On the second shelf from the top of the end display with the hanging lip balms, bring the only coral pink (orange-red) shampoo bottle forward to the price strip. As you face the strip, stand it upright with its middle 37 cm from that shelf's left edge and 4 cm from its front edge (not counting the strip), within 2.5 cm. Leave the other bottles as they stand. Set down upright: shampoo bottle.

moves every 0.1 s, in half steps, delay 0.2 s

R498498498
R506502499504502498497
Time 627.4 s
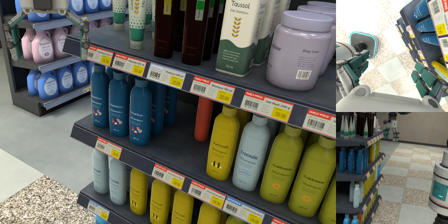C529 R441558405500600500597500522120e359441341

R516510497508504499493
R533522495516508497500
R551532494524514496495
R561538493529516494500
R565542492531516493495
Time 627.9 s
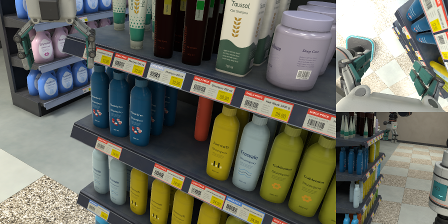C529 R447562405502600509598497517111e361441341

R567544490531516493500
R567544488531516495495
R565544490531518495500
R563544489531518493495
R563546491531516493500
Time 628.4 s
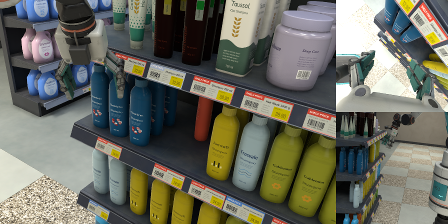C529 R466575404509592537600490499098e375446342

R563546493531516495495
R560546497531518495500
R558546499531518493500
R558546505529516492500
R557546511529516494500
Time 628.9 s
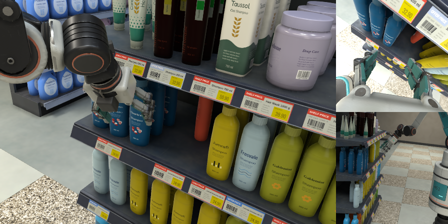C529 R484589403522577560597488479087e395457343

R558546521531518495500
R560544529531518493497
R559542539531516493500
R560538551531516495500
R561532564527514494500
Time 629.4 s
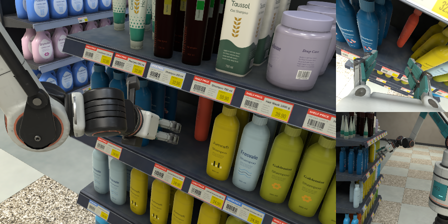C529 R502603409538555575591492460085e416477345

R556524573525512494500
R548516570521510494500
R539508562514508495500
R528500547510506497500
R515496531
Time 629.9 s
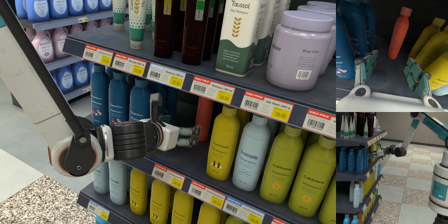C529 R517611428549534580586499448084e427499355

R507496515502502498500
R502496504
hold
hold
hold
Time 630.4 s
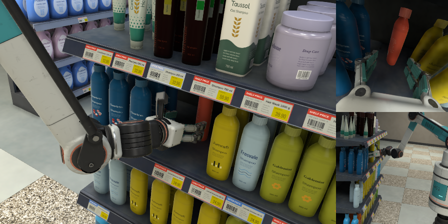C529 R521611434551531580584500446084e427504359

hold
hold
R498492496
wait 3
R507502509
R518506520
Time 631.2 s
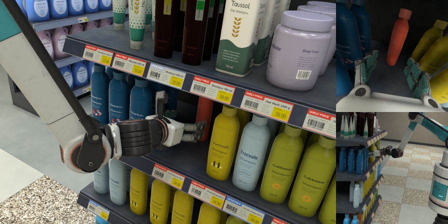C529 R520611434551531580584500446084e427503359

R529508533502498502500
R535508541
R534506545500500500500
R532502545
R529498541
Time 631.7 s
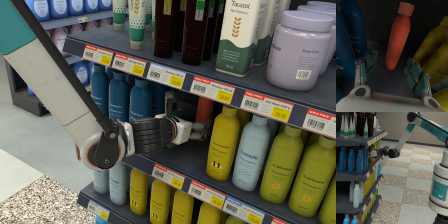C529 R527613441550531581585501447084e428509362

R525496534
R520496528
R514496521
R507496515
R503496508
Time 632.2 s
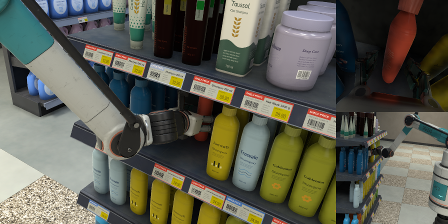C529 R535614453550531581585501447085e428516367

R502496502
hold
R498496498500500500460
R498496498500500500460
R498496498500500500460
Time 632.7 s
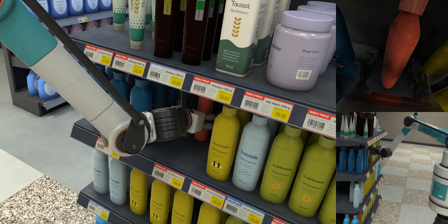C529 R536614455550531581585501447085e428518368

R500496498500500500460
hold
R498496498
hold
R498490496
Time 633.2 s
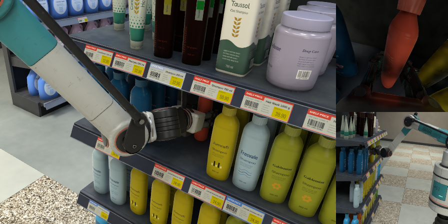C529 R536614455550531581585501447047e428517368

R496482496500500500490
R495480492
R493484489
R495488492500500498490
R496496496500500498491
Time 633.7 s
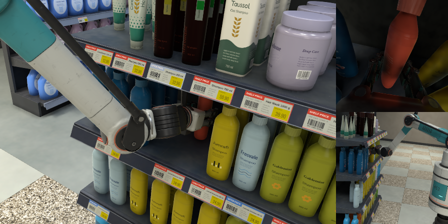C529 R536612455550531580585501447048e428515367

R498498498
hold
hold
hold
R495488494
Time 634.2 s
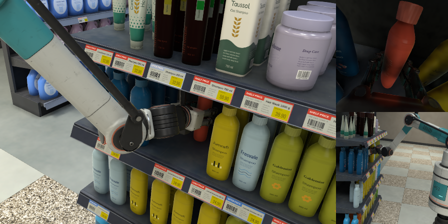C529 R535611454551531580585500447049e428514367

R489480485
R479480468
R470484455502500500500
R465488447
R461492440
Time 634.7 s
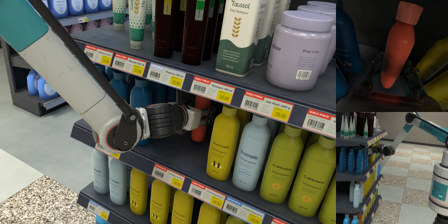C529 R532609449551531580585500447047e427510366

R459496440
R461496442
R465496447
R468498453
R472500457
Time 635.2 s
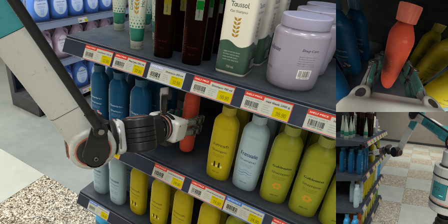C529 R522608433551531581585500447047e427502359

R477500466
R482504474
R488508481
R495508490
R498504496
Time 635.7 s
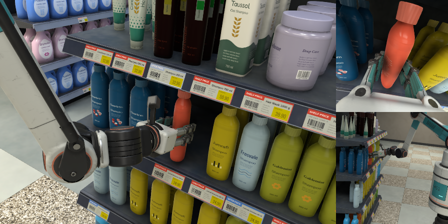C529 R515610424551531581585500447047e427500355

R498500498
hold
R498500498
hold
R498502498500500502537
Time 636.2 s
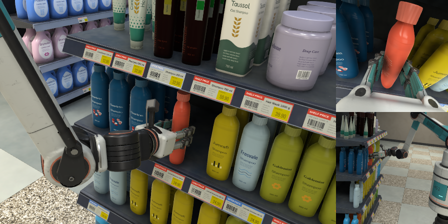C529 R515611423551530581585500447047e428501354

hold
hold
R498498500500500500500
hold
hold
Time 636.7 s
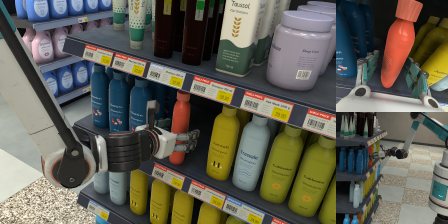C529 R515612423551531581585501447085e428502354

R496496496
R491492485498500502500
R482490472494500503500
R470486453492500505500
R459482438489500507500
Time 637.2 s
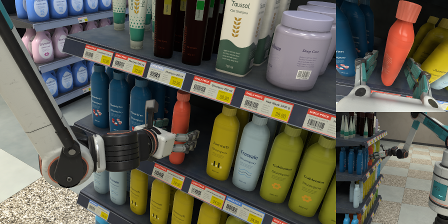C529 R514611421550532580585501447084e428500354

R452478428485500511500
R448478423483500511500
R452480426483500511500
R458482434483500511500
R468486451487500507500
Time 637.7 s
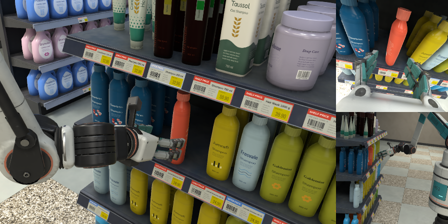C529 R502607403547546575584500446084e423486345

R481490470494500505500
R491494485
hold
hold
hold
